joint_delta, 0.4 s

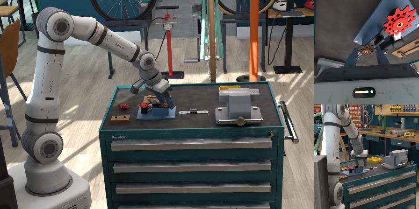R joints 6 10 118 1 28 -3, 573 -56 55, 42 -4 -91, 8 100 -1, 47. Torso joints 454. Base. Camera -640 -1465 856, 58 71 -40, 75 -66 -6

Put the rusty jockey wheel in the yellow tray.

R504501457508539492490 B500500500
